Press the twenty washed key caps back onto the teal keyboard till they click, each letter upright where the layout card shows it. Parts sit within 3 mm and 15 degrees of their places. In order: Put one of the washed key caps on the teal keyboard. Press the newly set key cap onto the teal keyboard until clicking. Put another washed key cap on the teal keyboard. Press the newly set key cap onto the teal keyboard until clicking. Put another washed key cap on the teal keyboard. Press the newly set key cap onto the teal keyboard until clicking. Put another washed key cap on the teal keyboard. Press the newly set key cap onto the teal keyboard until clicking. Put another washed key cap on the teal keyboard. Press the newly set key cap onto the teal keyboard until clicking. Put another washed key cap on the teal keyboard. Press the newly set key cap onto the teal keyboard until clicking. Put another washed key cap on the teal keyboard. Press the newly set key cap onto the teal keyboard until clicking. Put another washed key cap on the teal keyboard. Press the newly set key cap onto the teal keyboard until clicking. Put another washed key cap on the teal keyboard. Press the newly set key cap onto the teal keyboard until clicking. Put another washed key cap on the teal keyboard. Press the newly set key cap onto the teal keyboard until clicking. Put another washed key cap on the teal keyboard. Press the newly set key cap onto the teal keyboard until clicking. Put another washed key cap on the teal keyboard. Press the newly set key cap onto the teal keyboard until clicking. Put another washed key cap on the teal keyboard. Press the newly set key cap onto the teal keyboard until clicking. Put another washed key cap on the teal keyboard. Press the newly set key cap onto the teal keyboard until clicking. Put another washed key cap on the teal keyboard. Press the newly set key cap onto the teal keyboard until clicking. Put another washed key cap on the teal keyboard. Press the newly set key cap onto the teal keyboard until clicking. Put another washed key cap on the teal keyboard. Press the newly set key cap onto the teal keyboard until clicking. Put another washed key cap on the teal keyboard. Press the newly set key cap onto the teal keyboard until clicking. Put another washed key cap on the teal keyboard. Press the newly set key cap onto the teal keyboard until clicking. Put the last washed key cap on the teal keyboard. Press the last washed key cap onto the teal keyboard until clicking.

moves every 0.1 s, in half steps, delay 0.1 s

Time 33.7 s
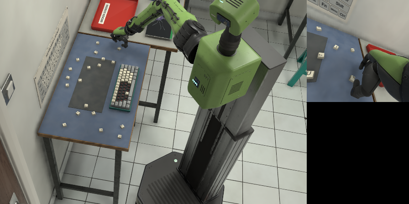C552 R490873634503600499422503563021t517522606i517572608m506543574r490541566e543767591

R500514500
hold
hold
hold
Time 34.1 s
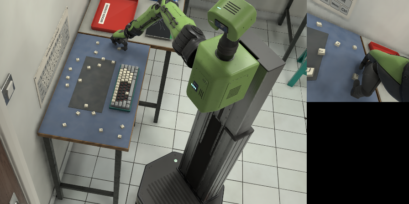C552 R490877634503600499422503563021t517522606i517572608m506543574r490541566e543771591

hold
R500506500t501504500i501496500
R498510499501500503500t501505500i501495500
R501514498501500503500
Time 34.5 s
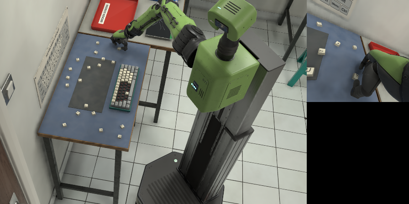C552 R490877634503600499422502563020t517523606i517571608m506543574r490541566e543771591

R501514498501500503500i500497500
R500512500
R500508500502500501500t500501500
Rt499500499i500497499
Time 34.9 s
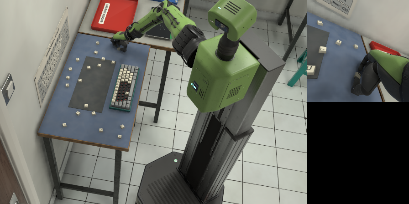C552 R490880633500600500422500563013t517527606i518566608m506543574r490541566e545776590

Rt500501500i500499500
Rt500501500i500498500
Rt500502501i500497501
Rt500504500i500495500
Rt500504500i500495500
